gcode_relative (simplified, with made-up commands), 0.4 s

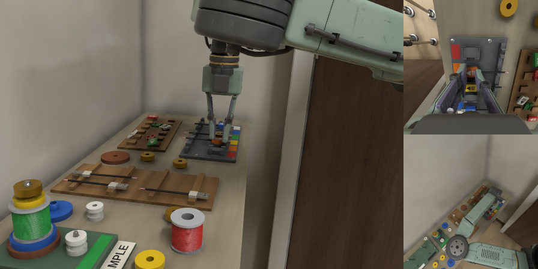R 591 -111 45, 1 0 -100, 99 14 1, 17. Base. Camera 420 617 276, 27 -91 -30, -96 -29 4

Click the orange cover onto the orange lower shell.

G91 G1 X0.3 Y0.0 Z11.2
